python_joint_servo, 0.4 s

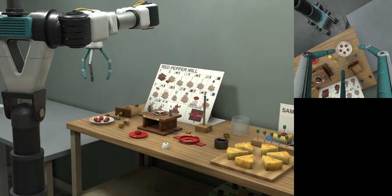R joints 98 28 -95 103 97 -87 68, 565 -45 236, -1 0 -100, 99 11 -1, 99, tips 0 -38 199, 57 33 200, -57 33 200. Torso joints 510. Base. Camera -1251 -803 566, 94 25 -21, 26 -96 1
arm.servo_j([1.709, 0.493, -1.665, 1.796, 1.686, -1.521, 1.187])
arm.gripper.move(0.099)
arm.move_thumb(0.000, -0.038, 0.199)
arm.move_index(0.057, 0.033, 0.200)
arm.move_middle(-0.057, 0.033, 0.200)
torso.move(0.510)
base.move(0.000, 0.000, 0.000)

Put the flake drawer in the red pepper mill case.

arm.servo_j([1.597, 0.463, -1.707, 1.537, 1.595, -1.443, 1.169])
arm.gripper.move(0.100)
arm.move_thumb(0.000, -0.037, 0.200)
